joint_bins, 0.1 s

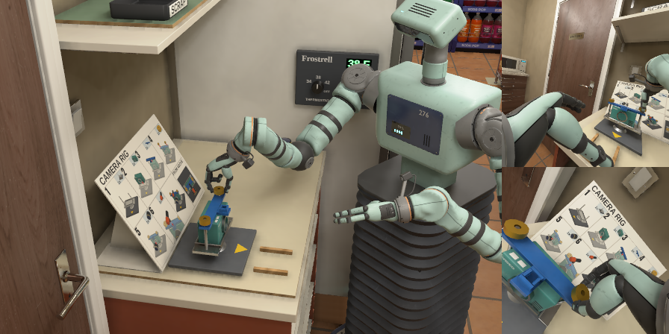R joints 56 9 0 83 36 -145 105, 601 -234 164, 0 -1 -100, 66 -75 0, 13, tips 10 21 104, 15 58 105, 6 36 61. L joints 12 31 -16 135 45 -56 85, 434 88 183, 26 -86 -45, -95 -16 -25, 81, tips 13 10 103, 18 -89 104, 3 -89 105. Torso joints 280. Base. Camera 1340 871 952, -54 -70 -48, -79 61 -1

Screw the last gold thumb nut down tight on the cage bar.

128 128 128 128 128 128 128 42 128 124 129 127 132 129 128 128 128 128 128 128 128 128 128 128 255 128 128 128 128 128 128 128 128 128 128 128 128 128
